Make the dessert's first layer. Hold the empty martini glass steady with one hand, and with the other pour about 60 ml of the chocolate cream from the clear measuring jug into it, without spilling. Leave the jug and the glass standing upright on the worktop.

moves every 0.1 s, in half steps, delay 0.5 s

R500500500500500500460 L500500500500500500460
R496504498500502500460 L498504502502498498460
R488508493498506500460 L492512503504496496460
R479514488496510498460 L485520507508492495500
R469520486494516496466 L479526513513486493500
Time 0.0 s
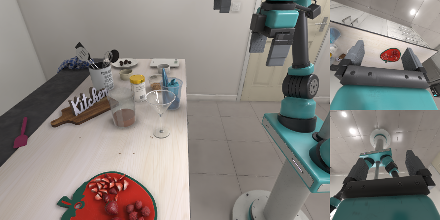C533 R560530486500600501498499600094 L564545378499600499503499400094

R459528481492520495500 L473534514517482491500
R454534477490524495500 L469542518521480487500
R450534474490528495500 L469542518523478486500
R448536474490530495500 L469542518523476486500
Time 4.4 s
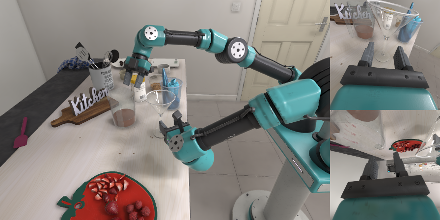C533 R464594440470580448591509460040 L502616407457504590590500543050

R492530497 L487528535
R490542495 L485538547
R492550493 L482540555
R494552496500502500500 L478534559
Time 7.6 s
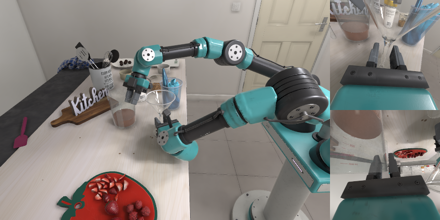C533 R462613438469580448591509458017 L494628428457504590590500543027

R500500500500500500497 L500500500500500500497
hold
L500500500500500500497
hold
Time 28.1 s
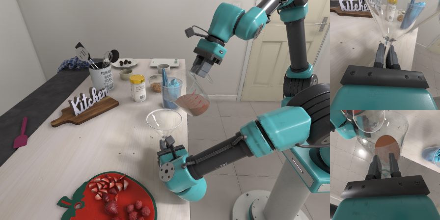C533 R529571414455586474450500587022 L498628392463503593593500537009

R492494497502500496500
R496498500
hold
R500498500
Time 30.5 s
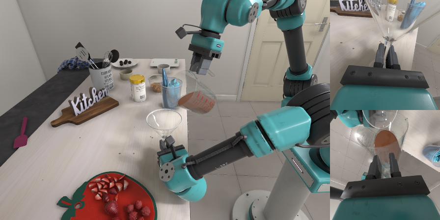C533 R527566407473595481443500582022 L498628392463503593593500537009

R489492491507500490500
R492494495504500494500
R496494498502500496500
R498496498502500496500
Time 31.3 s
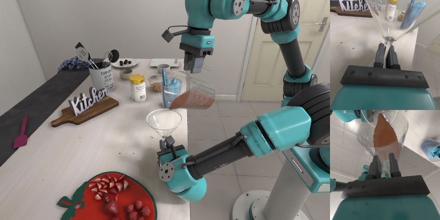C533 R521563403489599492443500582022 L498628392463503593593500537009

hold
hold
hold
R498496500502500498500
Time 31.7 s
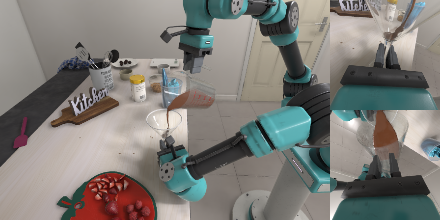C533 R521563403490599493443500582022 L498628392463503593593500537009

hold
R498496498500500498500
R498496500500500498500
R498498500502500498500
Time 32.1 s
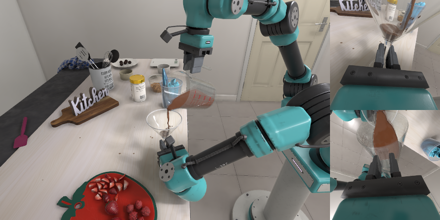C533 R521563403490599493443500582022 L498628392463503593593500537009

R498498500502500498500
R498496498
R498496498500500498500
hold
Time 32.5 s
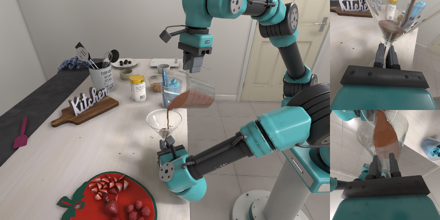C533 R521562402492599494443500582022 L498628392463503593593500537009

hold
hold
hold
hold
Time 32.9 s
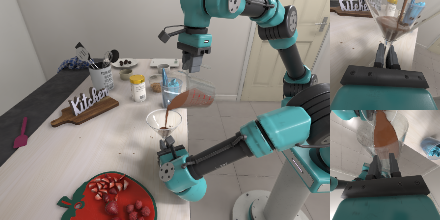C533 R520562402493600495443500582022 L498628392463503593593500537009

hold
R500498500502500498500
R500496500
hold
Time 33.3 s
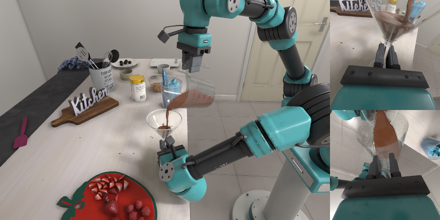C533 R520562402493600495443500582022 L498628392463503593593500537009

hold
R500498500
hold
hold
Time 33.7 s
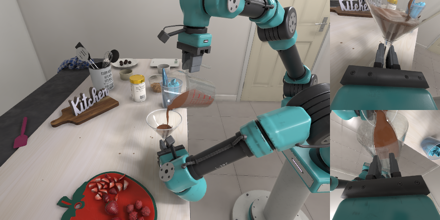C533 R520562402494600496443500582022 L498628392463503593593500537009

hold
R500498500
R500498500502500498500
R498498500
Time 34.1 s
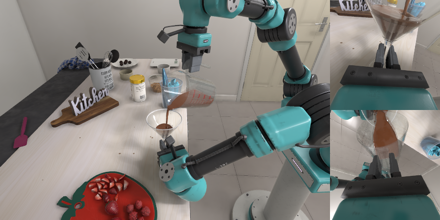C533 R520562402494600496443500582022 L498628392463503593593500537009

hold
R504500502496500504500
R510506505493500510500
R513508511491500513500
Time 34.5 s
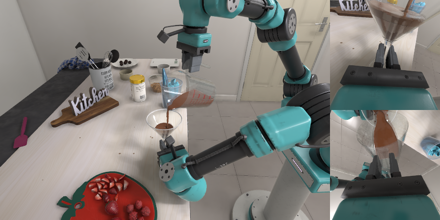C533 R520562402494600496443500582022 L498628392463503593593500537009

R517510511489500513500
R525510518487500519500
R532514522484500525500
R540516529480500527500
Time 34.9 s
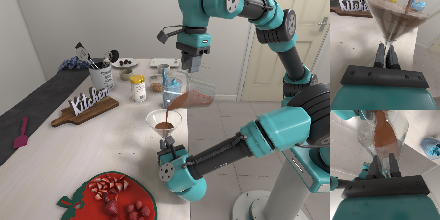C533 R520562402493600495443500582022 L498628392463503593593500537009

R538518531480502527500
R521520538484510525500
R495522542489518519500
R465520542493528512500
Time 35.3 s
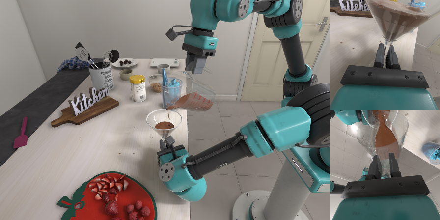C533 R524565404480597487443500582022 L498628392463503593593500537009

R445516538498534506500
R435516537500536504500
R435514537500536502500
R437512536500536502500
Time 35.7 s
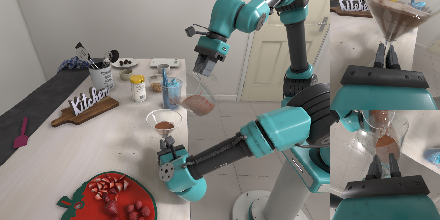C533 R530569411460588474446500584022 L498628392463503593593500537009

R435514537500536504500
R437514536500536504500
R435514537500538504500
R437514536500536504500
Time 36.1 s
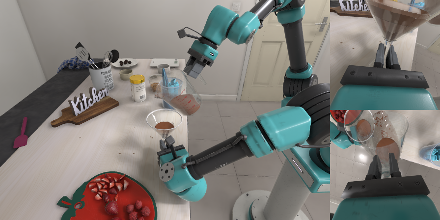C533 R520574420449584483467499594022 L498628392463503593593500537009

R437514538500536504500
R439514536500536504500
R437516538500536502500
R437518536500536504500
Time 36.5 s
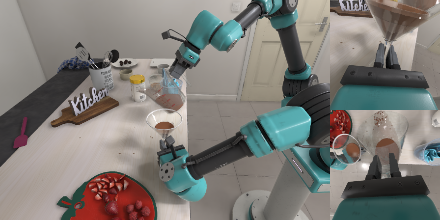C533 R504577429444583500498499600022 L498628392463503593593500537009

R439526534500534504500
R452552525502524506500
R469582516503514508500
R494590502507506515500
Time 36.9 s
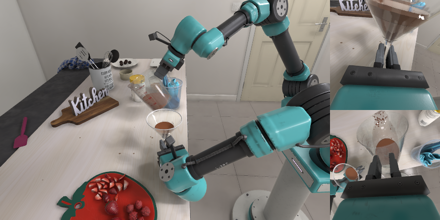C533 R492581436444582513522499597022 L498628392463503593593500537009

R513584493513502519500
R529560484516500525500
R540538479516500529500
R542526479516500529500
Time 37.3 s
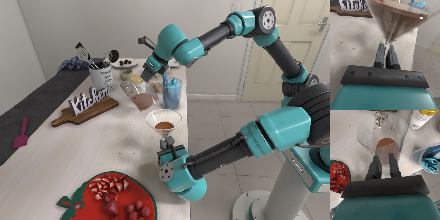C533 R479588443447580527545500589022 L498628392463503593593500537009

R537526481516500529500
R533526482514500527500
R525522486513500521500
R519520489511500517500
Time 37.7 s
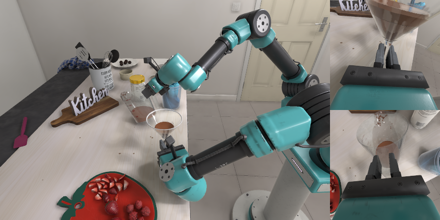C533 R480606442436569535548499588022 L498628392463503593593500537009

R515514493507500513500
R508508495503500508500
R506506496504500504500
R504506496502500504500
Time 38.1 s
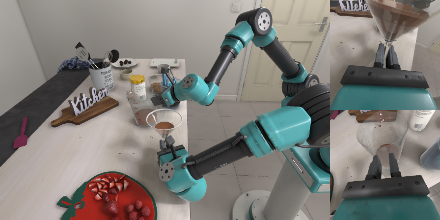C533 R489611438422547542548500588022 L498628392463503593593499537009

R504504498502500504500
R502504498
hold
R500500500
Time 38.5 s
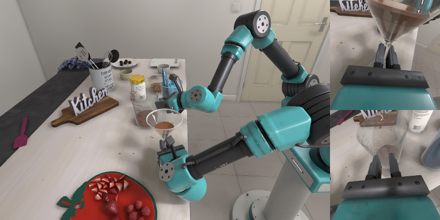C533 R492614436418537544547500588022 L498628392463503593593500537009

hold
R500502500500500500538 L500502500500500500540
hold
hold
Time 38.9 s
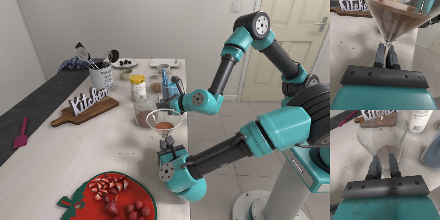C533 R493615436417534545547500588022 L498628392463503593593500537009

hold
hold
hold
hold
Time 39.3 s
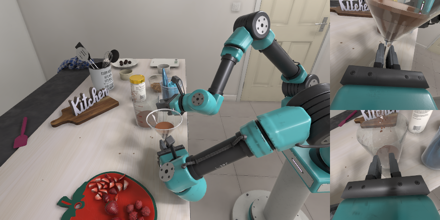C533 R493615436417533545547500588023 L498628392463503593593499537011

hold
L500500498
R510496495 L505500486
R525490488 L512498473
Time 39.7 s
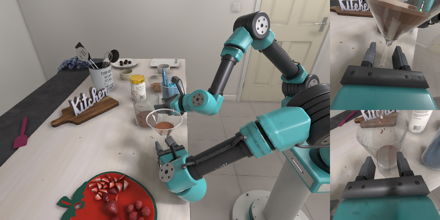C533 R493616436417534545547500588059 L498629392463503593593499537047

R540482479 L519498455
R552476476 L524496440
R566462475 L530482424
R572450481 L534466422
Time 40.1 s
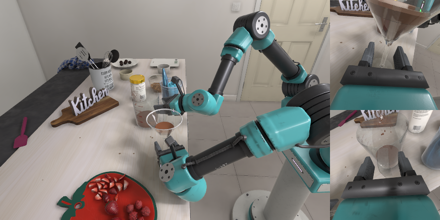C533 R493616436417534545547500588060 L498629392463503593593499537049

R563448486 L529462430
R553452492 L524462442
R538466495 L517470457
R526476496 L512480471
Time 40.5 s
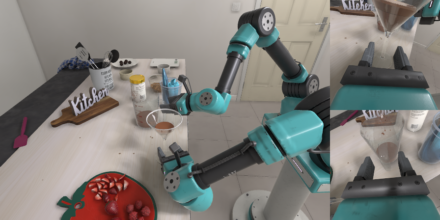C533 R503611431417533544547500588060 L502627380463503593593499537049

R512488499 L505490486
R504496500
hold
hold
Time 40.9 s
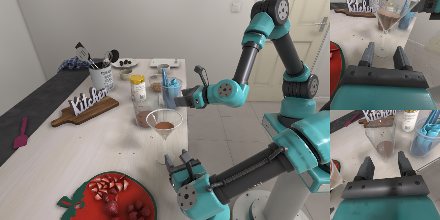C533 R515601428417533544547500588060 L508620367463503593593499537049

hold
L500500500
hold
hold
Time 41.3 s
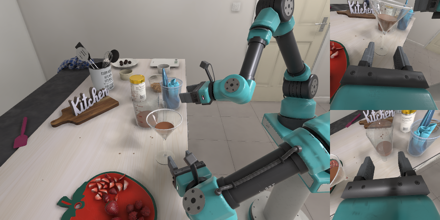C533 R519598428417534545547500588060 L509617363463503593593499537049

hold
hold
hold
hold
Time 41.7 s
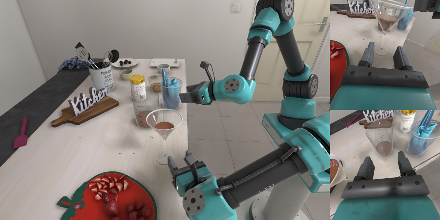C533 R519598428417534545547500588060 L509617363463503593593499537049

hold
hold
hold
hold
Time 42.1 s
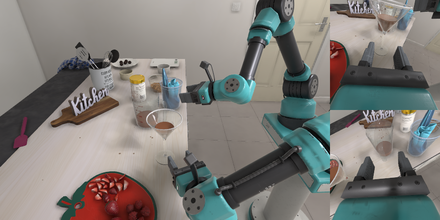C533 R519598428417534545547500588060 L509617363463503593593499537049

hold
hold
hold
hold
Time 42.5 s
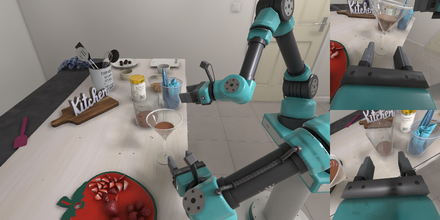C533 R519598428417534545547500588060 L509617363463503593593499537049

hold
hold
hold
hold
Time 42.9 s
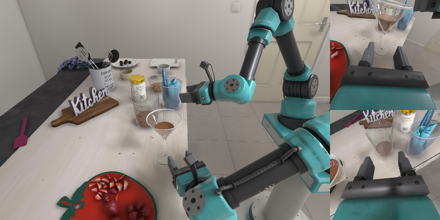C533 R519598428417534545547500588060 L509617363463503593593499537049

done
